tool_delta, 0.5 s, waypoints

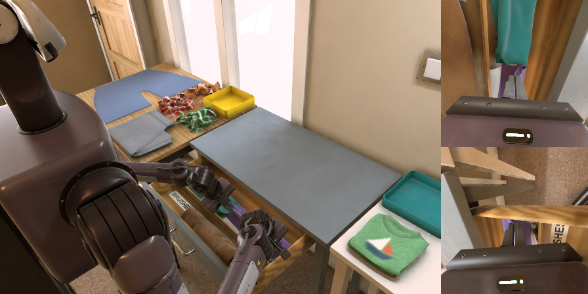R 97 858 614, 34 90 27, -71 43 -56, 3. L -53 863 805, 34 90 26, 71 -43 56, 3. Base. Camera 1613, -6 59 80, 100 10 0

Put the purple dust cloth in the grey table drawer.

R501521518470500500501 L501480517530500500501 B500500500
